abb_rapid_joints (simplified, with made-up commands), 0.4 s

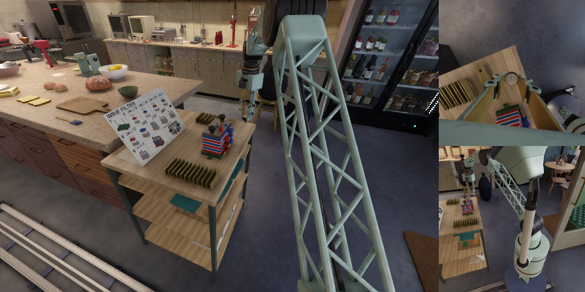R joints 15 49 64 0 66 -126, 970 -245 956, 0 0 -100, -93 -37 0, 38. Torso joints 21. Base. Head -16 37. Camera 64 185 1465, 77 -23 -60, -28 -96 0
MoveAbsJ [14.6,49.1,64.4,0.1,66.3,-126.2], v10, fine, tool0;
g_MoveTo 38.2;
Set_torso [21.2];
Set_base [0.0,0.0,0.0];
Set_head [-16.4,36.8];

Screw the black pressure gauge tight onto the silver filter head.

MoveAbsJ [12.2,43.3,67.3,0.2,70.1,-133.6], v300, fine, tool0;
g_MoveTo 33.6;
Set_head [-16.3,36.9];
